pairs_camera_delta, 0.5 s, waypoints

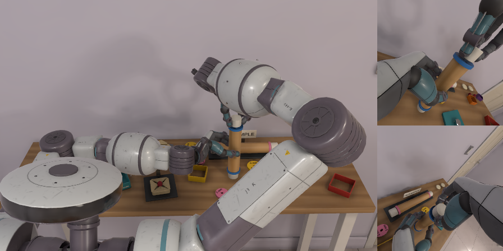R 165 -20 1274, 3 80 60, 88 -31 37, 29, tips 19 33 153, 34 82 155, 8 82 154. L 166 86 1352, 90 26 36, 15 59 -79, 36, tips 23 -29 153, 35 -85 154, 10 -86 154. Camera 1015, -3 -81 -59

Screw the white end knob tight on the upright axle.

R: position x=-1 y=+0 z=+2 rotation rx=-0.1 ry=+0.0 rz=-0.2 grip=-1 thumb thumb_x=+0 thumb_y=-1 thumb_z=+0 index index_x=+0 index_y=+1 index_z=+0 middle middle_x=+0 middle_y=+1 middle_z=+0 | L: position x=+0 y=+2 z=+3 rotation rx=-0.1 ry=-0.1 rz=+0.1 grip=-15 thumb thumb_x=+1 thumb_y=-37 thumb_z=-12 index index_x=-3 index_y=+19 index_z=-6 middle middle_x=-1 middle_y=+19 middle_z=-7
